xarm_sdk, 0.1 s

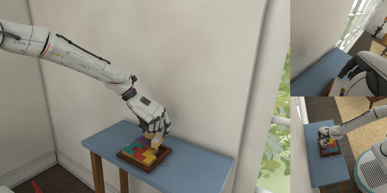R 612 -220 93, 22 0 -98, 5 -100 1, 52, tips 22 16 177, 21 116 178, 9 64 89, -15 61 80, -31 60 73. Camera -11 -526 485, 83 47 -32, 49 -87 -1
arm.set_servo_cartesian([612.2, -220.4, 92.8, 179.5, -12.6, 3.0])
arm.set_gripper_position(326)
arm.move_thumb(21.7, 16.4, 176.7)
arm.move_index(21.4, 116.3, 178.0)
arm.move_middle(9.0, 63.7, 89.2)
arm.move_ring(-14.7, 61.2, 79.5)
arm.move_little(-31.3, 59.9, 72.5)

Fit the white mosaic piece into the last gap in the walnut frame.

arm.set_servo_cartesian([612.4, -231.5, 92.5, 179.5, -12.3, -4.8])
arm.set_gripper_position(233)
arm.move_thumb(21.5, 24.7, 175.7)
arm.move_index(21.6, 107.3, 177.2)
arm.move_middle(9.0, 63.4, 89.1)
arm.move_ring(-15.1, 61.7, 79.2)
arm.move_little(-30.5, 59.4, 72.9)
